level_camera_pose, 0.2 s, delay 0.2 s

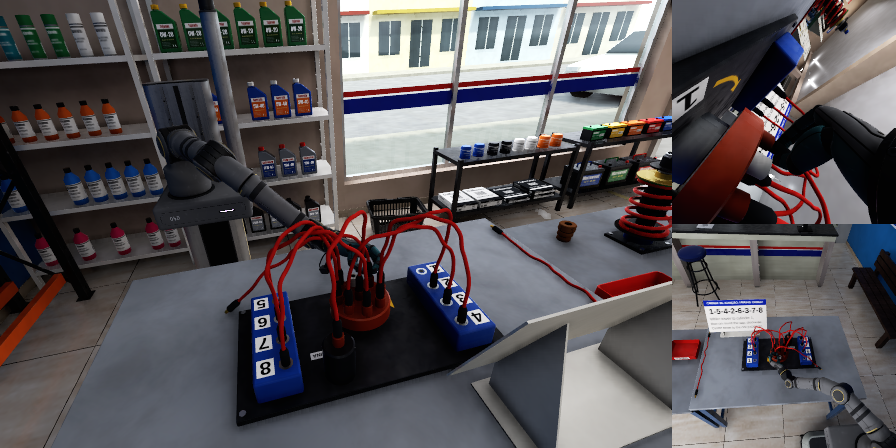R 50 426 557, 16 3 -99, 97 -17 15, 10, tips 7 28 103, 13 50 105, 4 51 105. Base. Camera 531, -2 48 88, 100 5 0
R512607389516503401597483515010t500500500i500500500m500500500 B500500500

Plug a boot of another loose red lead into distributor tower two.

R512609390516505401598488515000t508524490i503482492m500489495
